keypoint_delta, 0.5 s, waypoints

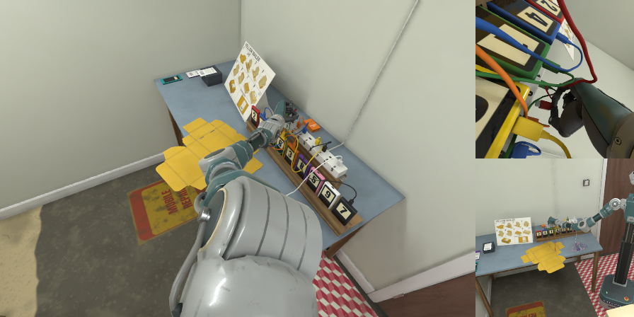R 254 578 769, 92 16 36, -34 -12 93, 0, tips 17 38 107, 22 51 108, 7 46 62, -11 43 56, -22 42 51. Base. Head -80 49. Camera 1591, 0 76 65, 100 0 0

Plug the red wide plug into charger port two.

R501502504503497490506491490t502509495i499491494m500500500r500500501l500500500 B500500500
